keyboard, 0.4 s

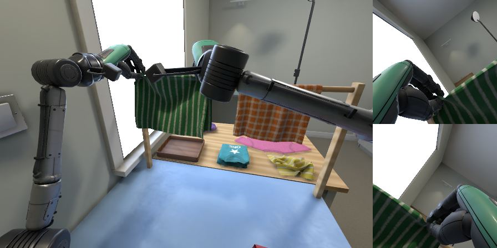R 33 48 464, -1 55 83, -1 -83 55, 0, tips 14 38 124, 20 50 126, 4 50 126, -12 50 121, -27 58 109. L -138 49 513, 32 56 76, -22 83 -51, 0, tips 15 -40 124, 23 -53 126, 4 -50 125, -12 -45 120, -27 -49 110. Base. Head 9 14. Camera 1308, -1 39 92, 100 2 0

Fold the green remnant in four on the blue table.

R> d6 f64 w11 k2 L> d6 f64 w11 k2 e1 j1
